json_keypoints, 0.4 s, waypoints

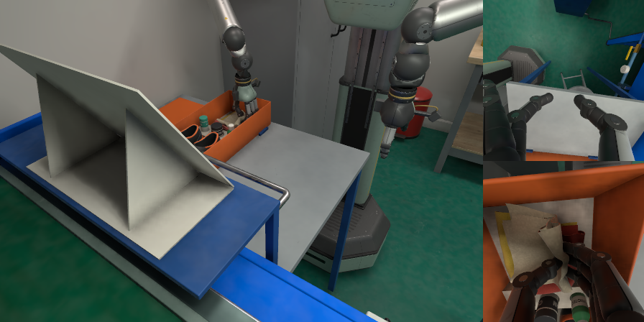R 384 -308 58, 1 -1 -100, -1 100 -1, 1, tips 0 -9 144, 23 5 145, 0 11 147, -23 5 146. L 483 243 184, 0 -1 -100, 100 9 0, 32, tips 0 26 145, 23 -102 130, 0 -24 147, -23 -103 129. Base. Camera 1274 372 711, -62 -49 -61, -59 80 -5
{"right": {"points": [383.3, -307.7, 178.0, 384.1, -319.0, 58.1, 384.0, -297.7, 58.0], "thumb": [0.0, -8.5, 144.0], "index": [23.0, 5.1, 145.4], "middle": [0.0, 10.5, 147.1], "ring": [-23.0, 5.4, 145.7]}, "left": {"points": [483.0, 243.6, 304.3, 508.8, 245.2, 184.2, 456.6, 240.6, 184.3], "thumb": [0.0, 26.0, 145.0], "index": [23.0, -101.5, 130.2], "middle": [0.0, -24.2, 146.9], "ring": [-23.0, -102.8, 129.0]}, "base": [0.0, 0.0, 0.000]}

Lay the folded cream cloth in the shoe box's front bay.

{"right": {"points": [382.3, -307.8, 175.8, 383.5, -317.1, 55.8, 383.4, -297.1, 55.9], "thumb": [0.0, -4.4, 142.3], "index": [23.0, 4.5, 144.3], "middle": [0.0, 5.7, 145.6], "ring": [-23.0, 4.9, 145.1]}, "left": {"points": [483.0, 243.9, 304.1, 508.8, 245.4, 184.0, 456.5, 240.7, 184.2], "thumb": [0.0, 25.7, 144.9], "index": [23.0, -102.4, 129.6], "middle": [0.0, -24.3, 146.8], "ring": [-23.0, -102.8, 129.2]}}
